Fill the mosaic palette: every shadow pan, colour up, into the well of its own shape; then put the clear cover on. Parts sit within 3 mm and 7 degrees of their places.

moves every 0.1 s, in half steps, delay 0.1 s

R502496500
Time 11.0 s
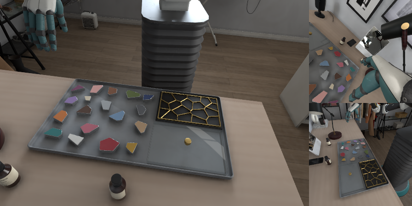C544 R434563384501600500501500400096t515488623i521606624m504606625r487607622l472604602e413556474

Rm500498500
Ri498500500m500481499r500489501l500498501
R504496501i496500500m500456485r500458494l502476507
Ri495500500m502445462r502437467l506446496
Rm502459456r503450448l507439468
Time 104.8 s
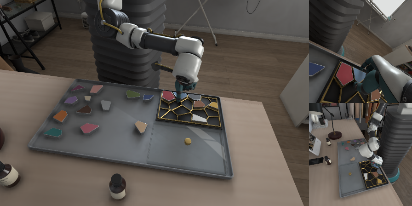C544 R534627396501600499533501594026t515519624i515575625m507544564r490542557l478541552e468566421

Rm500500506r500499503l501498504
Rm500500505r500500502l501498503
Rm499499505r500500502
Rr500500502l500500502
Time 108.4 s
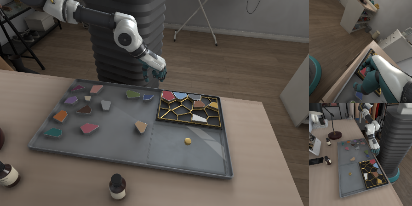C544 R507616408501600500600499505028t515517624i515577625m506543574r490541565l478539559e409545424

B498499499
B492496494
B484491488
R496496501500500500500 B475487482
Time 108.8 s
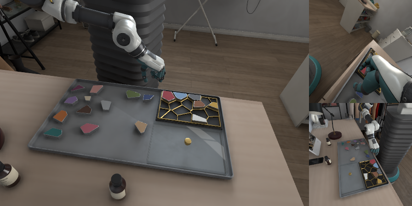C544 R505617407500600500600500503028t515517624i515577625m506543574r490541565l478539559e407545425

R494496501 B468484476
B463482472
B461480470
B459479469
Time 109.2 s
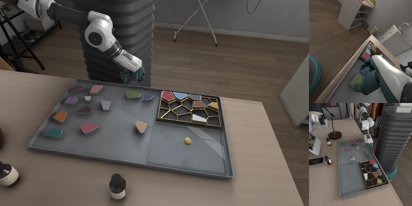C544 R481617405500600500600500496028t515517624i515577625m506543574r490541565l478539559e388545428

B461481471
B464483473
B471485477
B478488482
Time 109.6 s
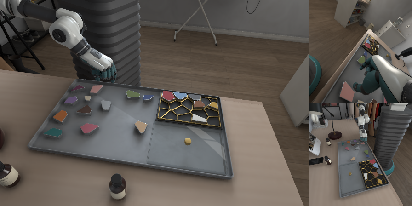C544 R455616405501600500599499488028t515517624i515577625m506543574r490541565l478539559e364546437

B485492489
hold
hold
hold
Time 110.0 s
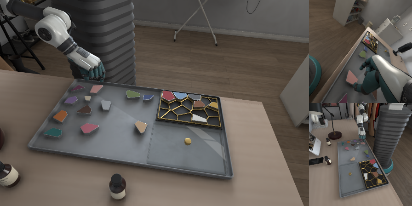C544 R446616406501600500599499485028t515517624i515577625m506543574r490541565l478539559e354546441

hold
hold
hold
hold
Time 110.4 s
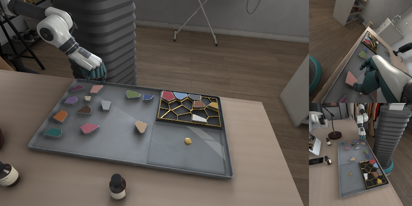C544 R447616406500600500599500485028t515517624i515577625m506543574r490541565l478539559e354545440

hold
hold
hold
R500520502500508500500
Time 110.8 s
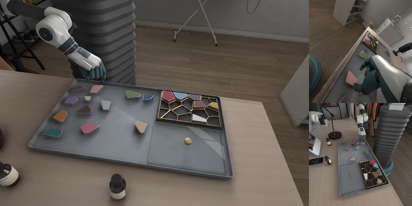C544 R447616406500600500599500485028t515517624i515577625m506543574r490541565l478539559e354545440

R498540502500516500500
R498544504500518500500
R500530502500512500500
R502516502
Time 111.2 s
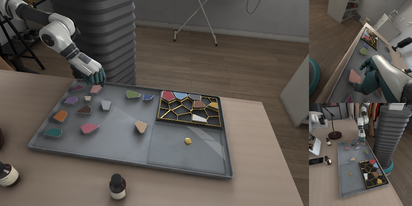C544 R446623406501600500597499476028t515517624i515577625m506543574r490541565l478539559e357552449

hold
hold
hold
hold
R500508502500500502500
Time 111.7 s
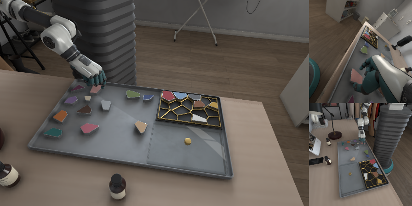C544 R446625406501600500597499475028t515517624i515577625m506543574r490541565l478539559e358554451

R498516502
R500520502
R502516500
hold
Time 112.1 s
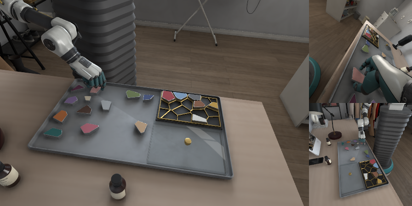C544 R446627406500600500597500475028t515517624i515577625m506543574r490541565l478539559e359555453

R502504500
R502500500
Rt500505500i500495500
hold
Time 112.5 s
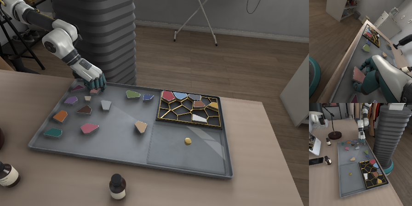C544 R446629406500600500597500475028t515517624i515577625m506543574r490541565l478539559e360556453

Ri500495500
Rt500504500i500495500
Ri500495500
Rt500499500i500499500
Rt500503499i500496499m500500499
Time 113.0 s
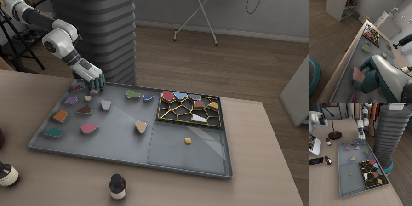C544 R446629406500600500597500475020t515522624i515571626m506543574r490541565l478539559e360556453

Rt501508498i501492498m501500497r500500498l501501498
Rt501512498i501489498r500500497l501501497
Ri501490498m500500497
Ri501489498m500500497r500500497l501501498
Rm500500497r500500497l501501498
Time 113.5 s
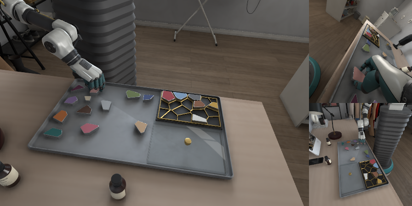C544 R446629406500600500597500475018t515523624i516570625m507543571r490541563l479539557e360556453

Rm500500497l500500498
Rt501511498m500500497r500500497l500500498
hold
Rm500500497r500501497l500501498
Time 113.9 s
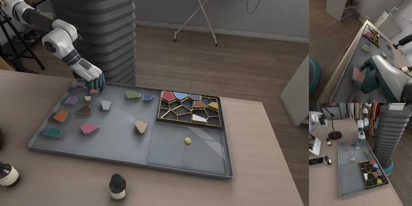C544 R446629406500600500597500475018t515523624i515570625m506543567r490541559l479540554e360556453

R502492500
R502486500
R502476500m500501498r500501499l500501499
R506468500
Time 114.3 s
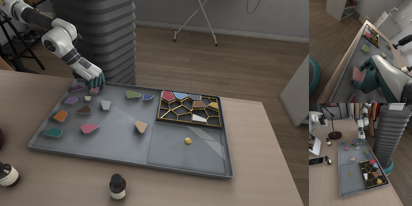C544 R446627406500600500597500475018t515523624i515570625m506543564r490542557l478541552e359555453

R520462497500504502500
R537460490500506502500
R561464483500510500500
R577470476500512500500
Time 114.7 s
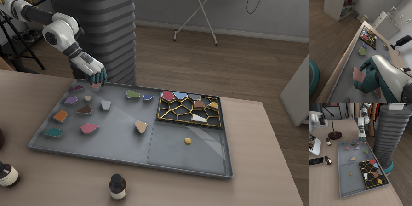C544 R450621405499600500596501473019t515523624i515570625m506544563r490542557l478542551e359555451

R594480470498516500500
R602486467498520500500
R608492467500522500500
R608496467500524500500
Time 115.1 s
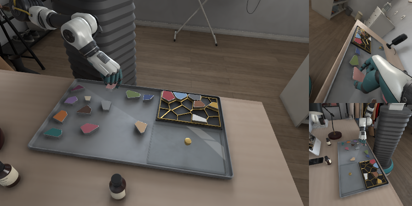C544 R468617399500600500592500462019t515523624i515570625m506544563r490542557l478542551e379569455

R608498467500526500500
R608498467500528500500
R608496467498530500500
R608498467498530500500
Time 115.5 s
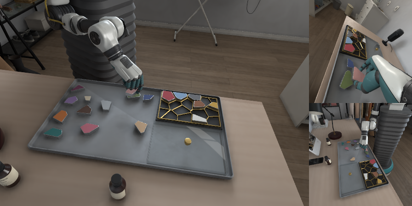C544 R488617392500600501584501446019t515523624i515570625m506544563r490542557l478542551e408577459

R606498467498532500500
R606496467498534500500
R604496467498536500500
R604498467498538500500
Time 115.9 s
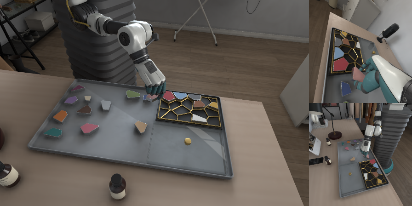C544 R509617386499600500570501429019t515523624i515570625m506544563r490542557l478542551e433574458

R594502470498536500500
R583506476498534500500
R565512481498528500500
R551516484498522498500
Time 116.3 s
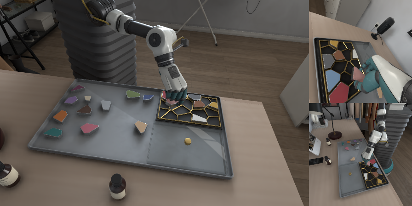C544 R527619380499600500552501415019t515523624i515570625m506544563r490542557l478542551e452566453

R531516489498514498500
R518512495500508498500
R508506500500504500500
hold
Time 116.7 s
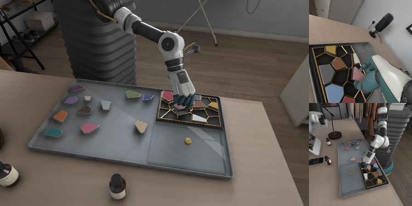C544 R534622378500600500544500410019t515523624i515570625m506544563r490542557l478542551e460560448

hold
Rt499511498m500501500r500501499
hold
hold
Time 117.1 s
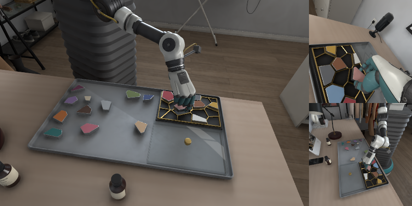C544 R534622378499600500544500410019t515523624i515570625m506545563r490543556l478542551e461560448

R498496502
R496496502t502511498
hold
hold
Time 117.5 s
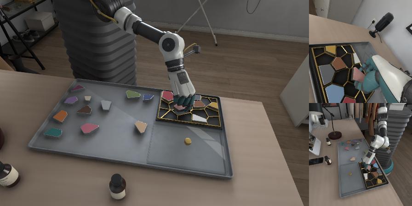C544 R533622378499600500544500410019t514523624i515570625m506545563r490543556l478542551e461560448

hold
R500502504
R500510504
R502514504
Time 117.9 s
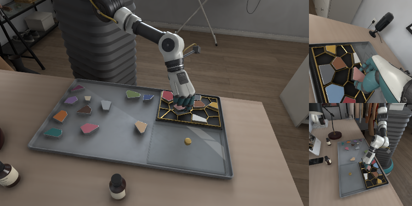C544 R533623378499600500544500410019t515523624i515570625m506545563r490543556l478542551e460560448

R502512504500500498500
R500508502
R498506502
hold
